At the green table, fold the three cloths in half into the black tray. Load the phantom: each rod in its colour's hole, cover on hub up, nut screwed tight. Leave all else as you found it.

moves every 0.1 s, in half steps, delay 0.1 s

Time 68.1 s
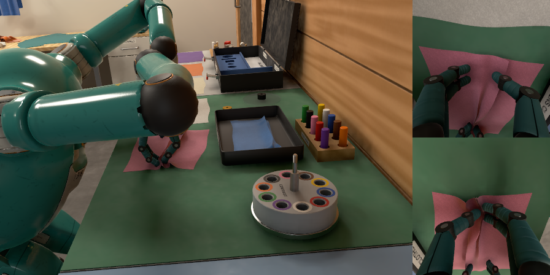C524 R465603453499600500400499499002t500491644i512509646m488510646e482544380 L467603497498600500600502501037t500528645i512473646m488473646e453522568

L500508502
L500506502
hold
hold
hold
Lt500501501
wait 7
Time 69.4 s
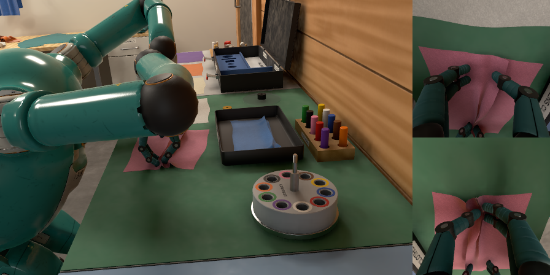C524 R465603453499600500400499499002t500491644i512509646m488510646e482544380 L467603498498600500600502501038t500528645i512473646m488473646e452521568

Lt500502500
hold
hold
hold
hold
Li500500501
hold
hold
hold
hold
hold
hold
hold
hold
hold
hold
hold
hold
Li500499500
hold
hold
hold
Li500499501
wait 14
Lt500501501
hold
hold
hold
Lt500502501
hold
hold
hold
hold
Lt500502500
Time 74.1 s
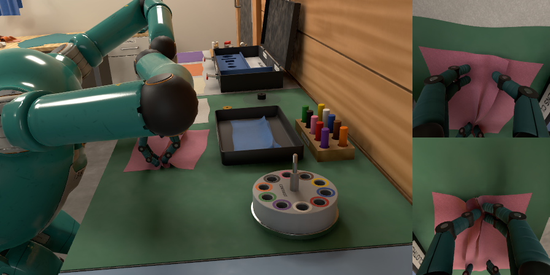C524 R465603453498600500400499499002t500491644i512509646m488510646e482544380 L467603498498600500600502501038t500528646i512473647m488473646e452521568

hold
hold
hold
hold
hold
hold
Lt500502500
hold
Li500498500
hold
hold
Lt500502501i500498501
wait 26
Lt500503501
hold
Li500498502
hold
hold
L502508500
Lt500502501
L502506502
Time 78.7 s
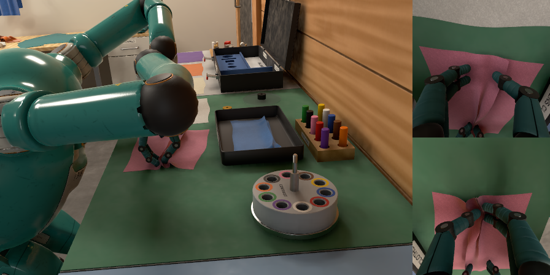C524 R465603453499600500400499499002t500491644i512509646m488510646e482544380 L467603498498600500600502501038t500528646i512473647m488473646e453522568

Li500498501
hold
Lt500502500
Li500498500
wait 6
Lt500501500
L500508502
hold
L500506502
hold
Li500499500
hold
hold
hold
Li500499501
L500508502
hold
L500506502
hold
Lt500500501
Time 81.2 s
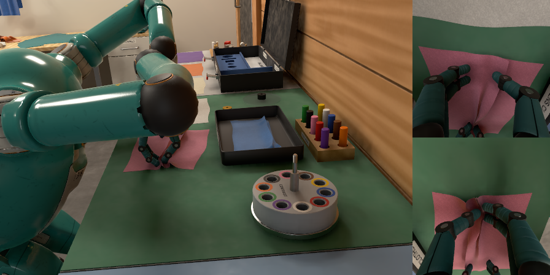C524 R465603453499600500400499499002t500491644i512509646m488510646e482544380 L467603498499600500600501501038t500528646i512473647m488473646e452522568

hold
Li500500501
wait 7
L500506502
Lt500500499
hold
hold
hold
L502506500i500499500
hold
hold
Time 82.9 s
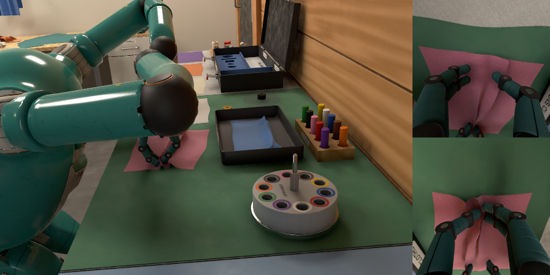C524 R465603453498600500400498499002t500491644i512509646m488510646e482544380 L467603497498600500600502501038t500528645i512473646m488473646e453522568

L500506502
Lt500500501
hold
hold
Li500500501
hold
Lt500501501
hold
hold
hold
hold
Lt500501500
hold
hold
hold
hold
Lt500501500
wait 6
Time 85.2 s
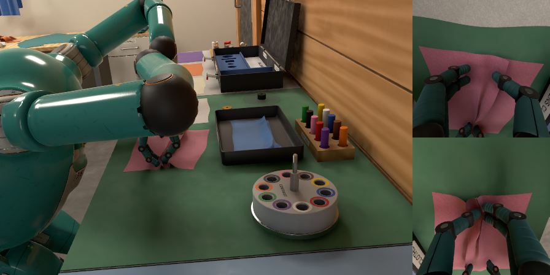C524 R465603453499600500400499499002t500491644i512509646m488510646e482544380 L467603498498600500600502501038t500528646i512473647m488473646e453522568

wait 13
Lt500501501
hold
hold
hold
L500506502
Lt500502500
hold
hold
hold
hold
Li500499499
hold
L502506500i500499500
hold
Li500500501
hold
Lm500501501
hold
hold
Rt500501500i500501500m500499500 L500500502t500505501i500497500m500498500
Rt500509496i500493497m500492497 L500494502i500496500m500497500
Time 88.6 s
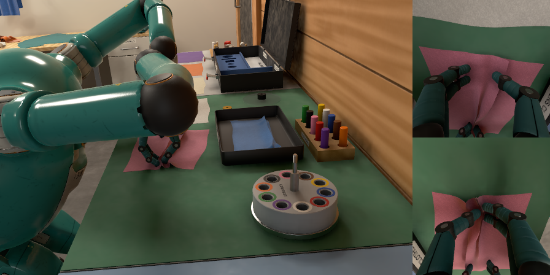C524 R465603453498600500400498499002t500491644i512509646m488510646e482544380 L467603498498600500600502501039t500529646i512473647m488473647e452522568

Rt500519490i500486493m500484493 L502486500t500505501
Rt500525485i500480490m500479489 L502482498t500503500i500496500m500496500
Ri500481490m500481490 L504488499t500505499i500494500m500494500
L506498499t500504499m500494500
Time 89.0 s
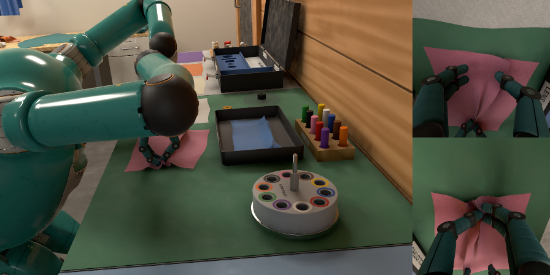C524 R465603453498600500400498499000t500495643i512507645m488507645e482544380 L467600498498600500600502501047t500534646i512469647m488469647e452521568

L508500500
L508500502
L508500502
L508502500
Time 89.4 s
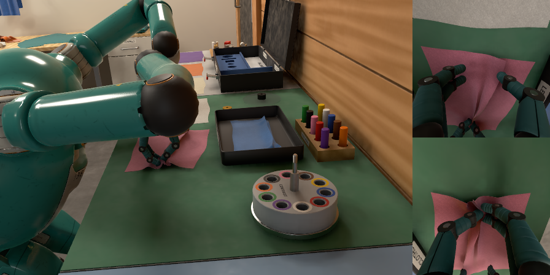C524 R465603453498600500400498499000t500495643i512507645m488507645e482544380 L469600498498600500600502501056t500537645i512464647m488464647e452521568

hold
hold
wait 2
L502500500
L508504500
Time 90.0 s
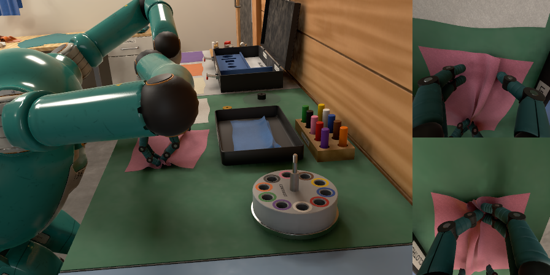C524 R465603453498600500400498499000t500495643i512507645m488507645e482544380 L470600498498600500600502501056t500537645i512464647m488464647e452521568

L510508500
L510512500
L508512502
L502510500
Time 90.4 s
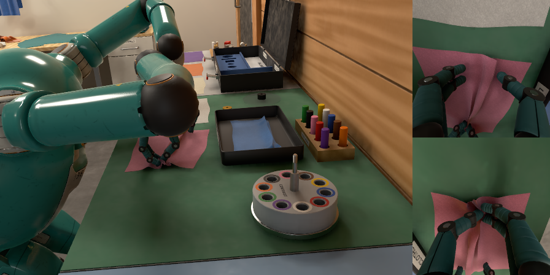C524 R465603453498600500400498499000t500495643i512507645m488507645e482544380 L472602498498600500600502501056t500537645i512464647m488464647e453523567

L500506500
L500504500
L500506500
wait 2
L500504500
L498504500t500502500i500497500m500497500
L496504499
L496504499t500505500i500494500m500494500
